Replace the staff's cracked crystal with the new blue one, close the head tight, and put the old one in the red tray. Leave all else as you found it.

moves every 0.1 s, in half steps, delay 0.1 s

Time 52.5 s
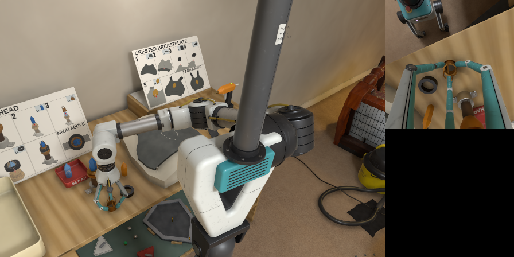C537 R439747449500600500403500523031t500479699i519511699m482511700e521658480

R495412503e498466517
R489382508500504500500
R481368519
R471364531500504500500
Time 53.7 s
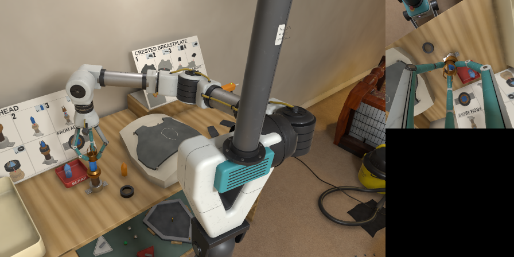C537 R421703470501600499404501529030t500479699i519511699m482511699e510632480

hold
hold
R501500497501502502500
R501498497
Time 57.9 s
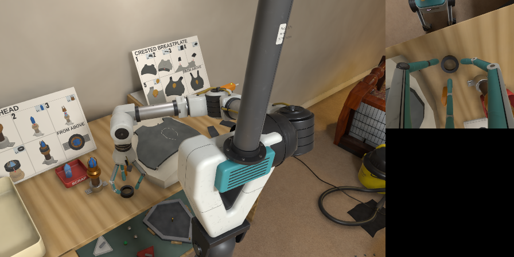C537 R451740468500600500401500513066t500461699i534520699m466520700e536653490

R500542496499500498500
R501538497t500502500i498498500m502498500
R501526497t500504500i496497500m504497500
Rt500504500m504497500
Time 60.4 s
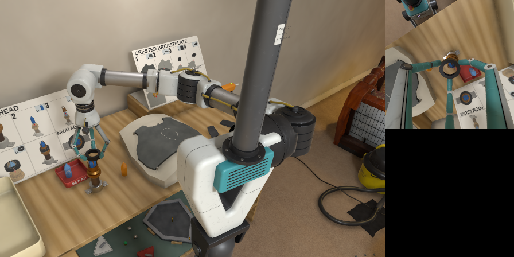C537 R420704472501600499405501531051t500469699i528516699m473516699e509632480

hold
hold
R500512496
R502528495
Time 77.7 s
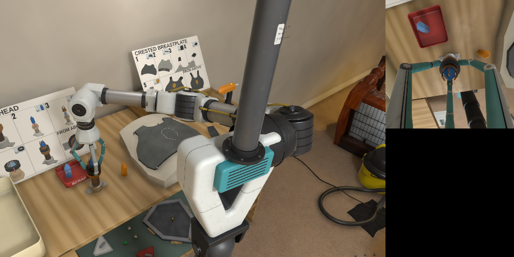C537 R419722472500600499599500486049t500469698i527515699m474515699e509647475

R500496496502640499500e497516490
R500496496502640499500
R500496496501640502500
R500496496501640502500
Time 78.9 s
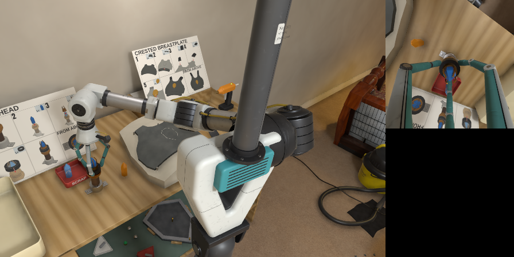C537 R419722472500600499416500446049t500469698i526515699m473515699e509655471

hold
hold
hold
hold
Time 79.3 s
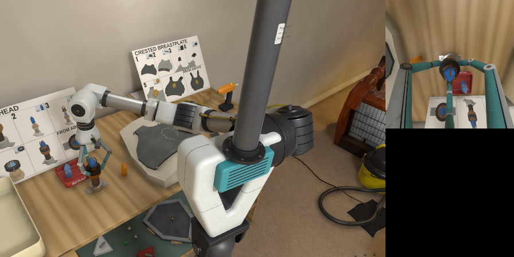C537 R419722472500600500401500485049t500469698i526516699m473515699e509656470

hold
Rt500506499i491495498m509495498
Rt500499500i500500501m501500500
Ri501500500m499500500
R499496498500492500500t500499500i501501500m499501500
R499498498500454500500t500498500i502501500m499501500
R499498498500410500500t500498500i502501500m498501500
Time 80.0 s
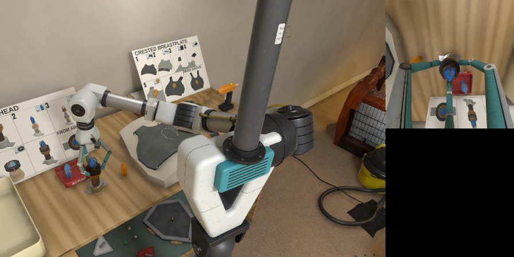C537 R419722472500600500401500484053t500467699i528516700m470516700e509656470

R502500499500378500500t500497500i502501500m498501500
R502500499500366500500t500499500
R502500499500362500500i502501500m499501500
R499498498500360500500
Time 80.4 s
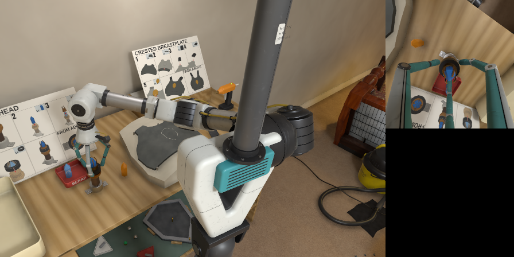C537 R419722472500600500427500432058t500464699i530518700m469517700e509654472

R500498496500360500500t500499501e498488505
R500498496500362500500m500501500
R501498497500362500500
R499498498500368500500t500503500i497498500m503499500
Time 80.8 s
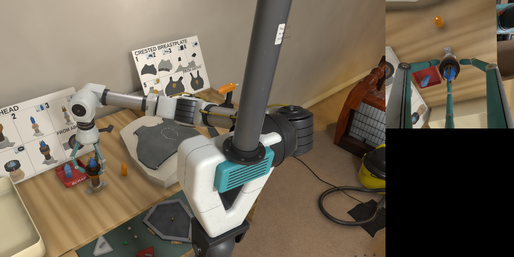C537 R419722472500600500500500400060t500463700i531518700m468518700e509651473

R499498498500406500500t500505500i495497500m505497500
Rt500505500
Rt500505500i499499500m505497500
R501498497t500501499i498498499m502499499
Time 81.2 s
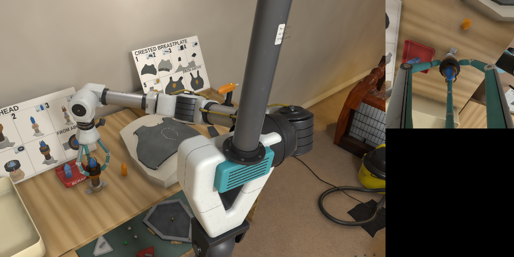C537 R419722472500600500556500417053t500467700i528517700m472516700e509649474

Rt500515496i480488494m519489494
R501498497502508499500t500529490i463478485m536480485
R501498497502538499500t500539486i452471477m548473477
R500498496500574500500
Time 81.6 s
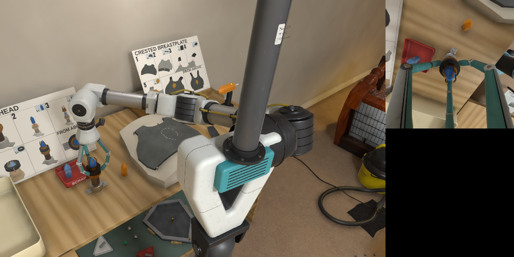C537 R419722472500600500556500417048t500469699i526516699m474515699e509649474

R500496496500600500500
R501496497500610500500e497516490
R501496497502614499500i452472477
R500496496502614499500
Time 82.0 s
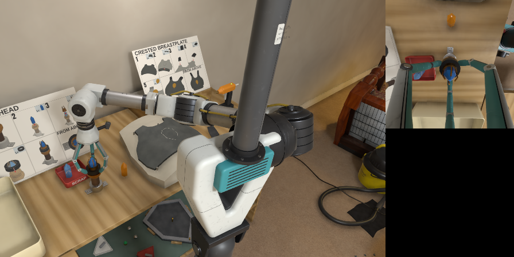C537 R419722472500600499511499401047t500470698i526516699m475515699e509651473

R500496496503614501500
R500496496501614502500
R500496496501614502500
R500496496500614500500
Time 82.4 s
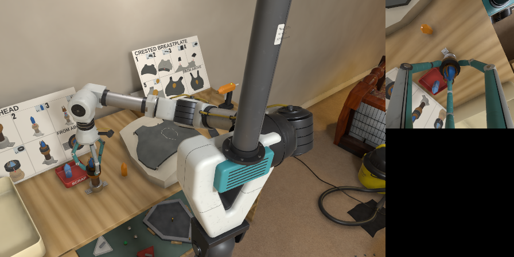C537 R419722472500600500447500415047t500470698i526516699m474515699e509653472

R500496496500602500500
R500496496500588500500
R502496495500572500500i451475477m544470478
R501496493502558499500
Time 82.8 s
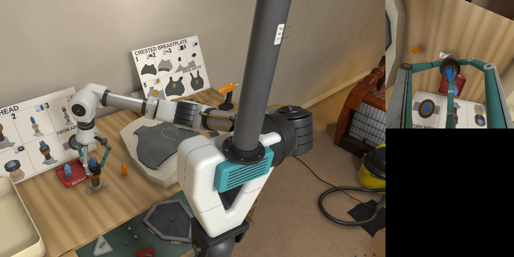C537 R419723473500600499408500460048t500470698i528514699m476517699e509655471

R501496493502538499500i448478477m541467478
Ri445482477m537464479
Ri443485477m535461479
Ri442486477m534460479
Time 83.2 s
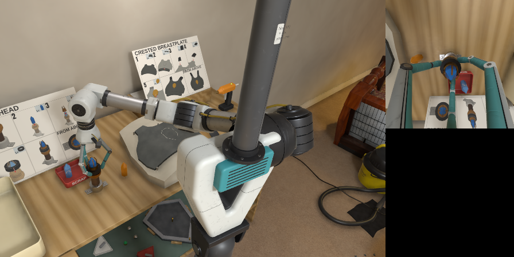C537 R419723473500600500401500484048t500470698i532510699m481521698e509656471

Ri441487476m534458478
hold
Rt500519495i471489492m521481492
Rt500501500i500499500m501500500
Rt500499500i501500500m499500500
Rt500499500i501501500m498500500
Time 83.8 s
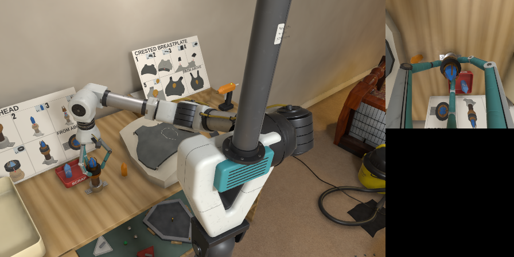C537 R419722473500600500401500484050t500470698i533510699m481522699e509656471

Rt500499500i502502500
Rt500498499i503502500m500500499
R499482498500500500500t500491500i505507500m490502499
R499454498t500485501i508510500m481503500
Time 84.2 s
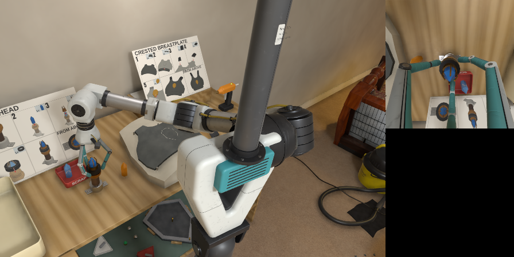C537 R419722472500600500401500486056t500466698i535512699m477523699e509656470

R499426498500498500500t500483501i511512500m479504500e497474508
R501406497501496502500t500486500i511510500m485504500e498468513
R504406495504488507500t500492500i507506500
R508418494508478516500
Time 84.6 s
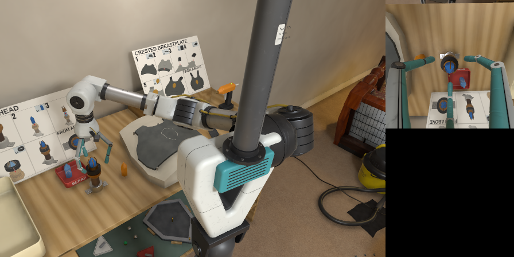C537 R419712472499600500401499485093t500447699i546525699m454527699e508652472

R516434492511468521500i500501500
R521444489515464524500i500501500
R530450484518462525500
R535454481519462524500
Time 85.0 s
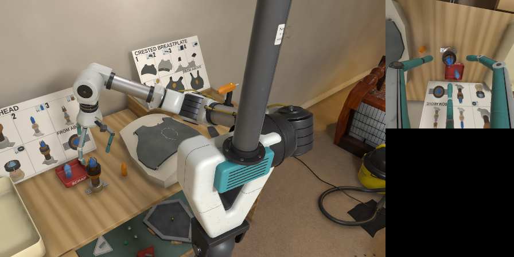C537 R420700472488599505405490469100t500443699i549528699m452529699e515652478

R542458478519462524500
R549460477520464521500
R552466475520464521500
R554470474521468518500
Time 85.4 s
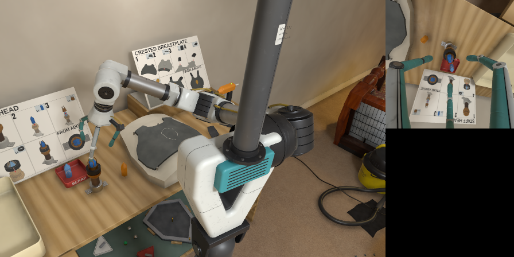C537 R426692469472595512417482448100t500443699i549528699m452529699e527654485

R548478475519472515500
R537484480515480510500
R524490485508486507500
R511496492504494503500
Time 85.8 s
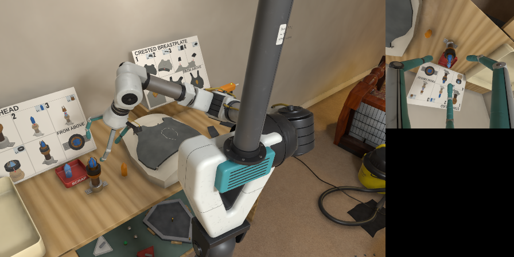C537 R434688466460590517429481432100t500443699i549528699m452529699e537655490

R503498494
hold
hold
hold
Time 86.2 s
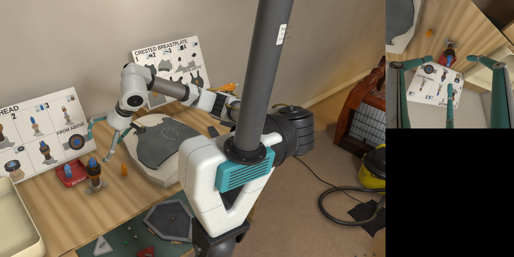C537 R435688465458589518431481430100t500443699i549528699m452529699e539656490

hold
hold
hold
hold
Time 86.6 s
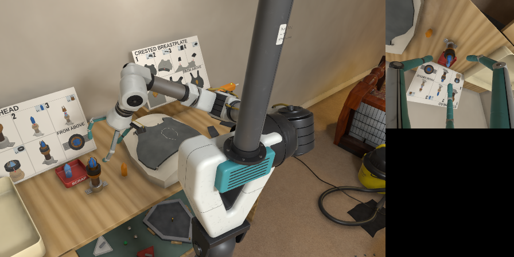C537 R435688465458589518431481430100t500443699i549528699m452529699e539656490

hold
hold
hold
hold
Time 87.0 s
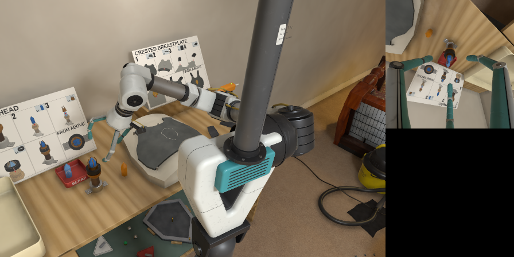C537 R435688465458589518431481430100t500443699i549528699m452529699e539656490

done
